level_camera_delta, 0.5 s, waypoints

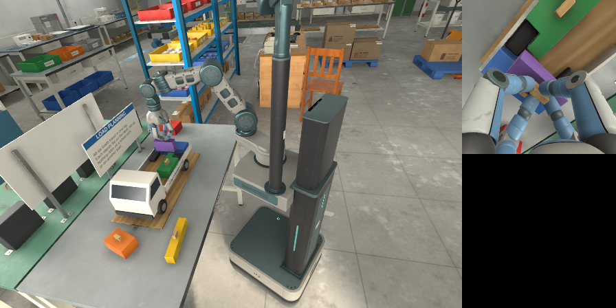R -400 640 1012, -2 100 0, -98 -2 21, 23, tips 0 -21 155, 13 0 152, 0 21 156, -12 0 152. Base. Camera 848, -5 61 79, 100 8 0

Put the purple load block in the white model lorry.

R499534500500500500485t500520489i481500488m500468480r519500487 B500500500
